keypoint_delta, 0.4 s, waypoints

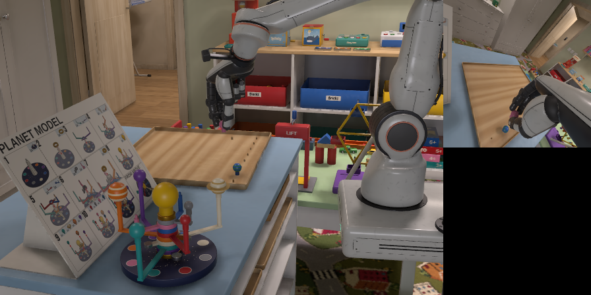R -5 420 1411, 0 100 1, -41 -1 91, 14, tips 21 48 177, 34 82 178, 9 85 177, -14 61 79, -31 59 72. Base. Camera 590, -1 33 94, 100 2 0

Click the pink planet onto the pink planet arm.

R448488363498499511501500480t503515495i498492497m500494497r500500500l501500501 B500500500
